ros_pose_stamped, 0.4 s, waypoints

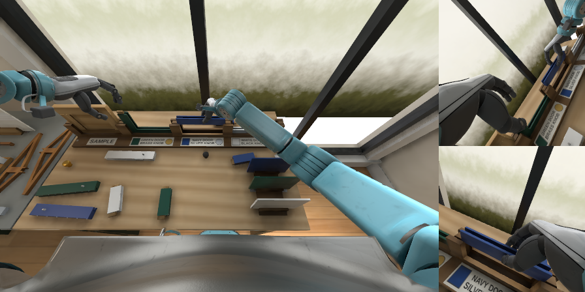R 583 63 114, 2 45 -89, 100 0 2, 13, tips 16 33 124, 24 61 125, 7 61 125. L 482 337 263, 19 -8 -98, -91 37 -20, 49, tips 15 -14 124, 24 -79 125, 7 -79 125. Base. Head 0 56. Camera 132 0 571, 56 0 -83, 0 -100 0
right_pose: {position: {x: 0.5826, y: 0.0628, z: 0.1137}, orientation: {x: -0.688, y: -0.688, z: -0.169, w: 0.157}}
right_gripper: {position: 0.0134}
right_thumb: {thumb_x: 0.0158, thumb_y: 0.0330, thumb_z: 0.1241}
right_index: {index_x: 0.0243, index_y: 0.0614, index_z: 0.1255}
right_middle: {middle_x: 0.0066, middle_y: 0.0615, middle_z: 0.1252}
left_pose: {position: {x: 0.4825, y: 0.3372, z: 0.2627}, orientation: {x: -0.554, y: 0.826, z: -0.084, w: 0.056}}
left_gripper: {position: 0.0494}
left_thumb: {thumb_x: 0.0154, thumb_y: -0.0144, thumb_z: 0.1240}
left_index: {index_x: 0.0237, index_y: -0.0787, index_z: 0.1254}
left_middle: {middle_x: 0.0067, middle_y: -0.0789, middle_z: 0.1253}
base: {forward: 0.0000, left: 0.0000, turn_left: 0.000}
head: {pan: 0.000, tilt: 0.978}

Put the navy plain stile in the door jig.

right_pose: {position: {x: 0.5827, y: 0.0628, z: 0.0978}, orientation: {x: -0.689, y: -0.689, z: -0.166, w: 0.154}}
right_gripper: {position: 0.0000}
right_thumb: {thumb_x: 0.0176, thumb_y: 0.0541, thumb_z: 0.1166}
right_index: {index_x: 0.0217, index_y: 0.0501, index_z: 0.1218}
right_middle: {middle_x: 0.0061, middle_y: 0.0517, middle_z: 0.1211}
left_pose: {position: {x: 0.4824, y: 0.3373, z: 0.2626}, orientation: {x: -0.554, y: 0.826, z: -0.085, w: 0.056}}
left_gripper: {position: 0.0497}
left_thumb: {thumb_x: 0.0153, thumb_y: -0.0138, thumb_z: 0.1240}
left_index: {index_x: 0.0238, index_y: -0.0787, index_z: 0.1255}
left_middle: {middle_x: 0.0068, middle_y: -0.0788, middle_z: 0.1253}
base: {forward: 0.0001, left: 0.0000, turn_left: 0.000}
